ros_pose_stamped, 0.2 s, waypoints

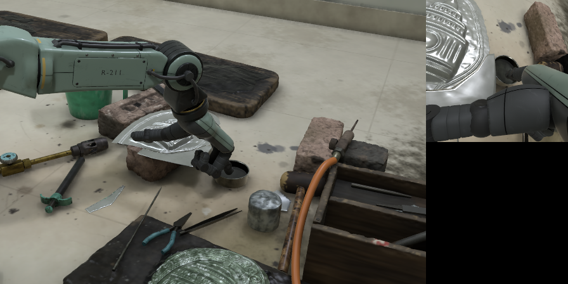R 586 -362 53, -26 17 -95, 79 -52 -31, 113, tips 118 -27 96, 33 162 127, 7 48 77, -14 45 71. Camera -192 -706 628, 81 31 -50, 38 -92 5
pose: {position: {x: 0.5858, y: -0.3617, z: 0.0527}, orientation: {x: -0.870, y: -0.468, z: 0.073, w: 0.139}}
gripper: {position: 0.1129}
thumb: {thumb_x: 0.1179, thumb_y: -0.0269, thumb_z: 0.0958}
index: {index_x: 0.0325, index_y: 0.1621, index_z: 0.1269}
middle: {middle_x: 0.0068, middle_y: 0.0481, middle_z: 0.0772}
ring: {ring_x: -0.0137, ring_y: 0.0448, ring_z: 0.0712}

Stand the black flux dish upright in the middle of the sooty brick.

pose: {position: {x: 0.5588, y: -0.3622, z: 0.0477}, orientation: {x: -0.870, y: -0.467, z: 0.074, w: 0.140}}
gripper: {position: 0.1136}
thumb: {thumb_x: 0.1179, thumb_y: -0.0270, thumb_z: 0.0957}
index: {index_x: 0.0326, index_y: 0.1652, index_z: 0.1238}
middle: {middle_x: 0.0069, middle_y: 0.0481, middle_z: 0.0771}
ring: {ring_x: -0.0138, ring_y: 0.0448, ring_z: 0.0711}
